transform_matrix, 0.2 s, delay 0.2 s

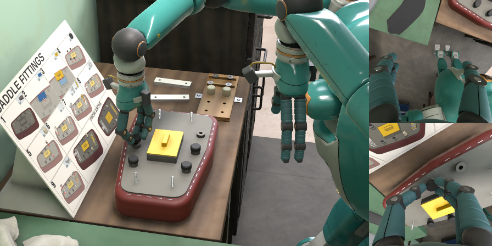R 574 -21 95, -2 -2 -100, -62 -79 3, 15, tips 0 -17 145, 12 16 146, -12 16 146. L 301 250 291, 0 0 -100, 0 -100 0, 126, tips 0 75 145, 12 -74 147, -12 -74 147. Base. Camera 543 1144 912, -6 -83 -56, -100 6 1
right matrix: 0.787 -0.616 -0.020 0.574 -0.617 -0.787 -0.017 -0.021 -0.006 0.026 -1.000 0.095; gripper: 0.015; thumb: 0.000 -0.017 0.145; index: 0.012 0.016 0.146; middle: -0.012 0.016 0.146
left matrix: 1.000 0.001 0.002 0.301 0.001 -1.000 -0.002 0.250 0.002 0.002 -1.000 0.291; gripper: 0.126; thumb: 0.000 0.075 0.145; index: 0.012 -0.074 0.147; middle: -0.012 -0.074 0.147
base: 0.000 0.000 0.000

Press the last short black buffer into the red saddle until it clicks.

right matrix: 0.787 -0.617 -0.026 0.574 -0.617 -0.786 -0.021 -0.021 -0.008 0.033 -0.999 0.087; gripper: 0.000; thumb: 0.000 -0.008 0.142; index: 0.012 0.009 0.143; middle: -0.012 0.009 0.144
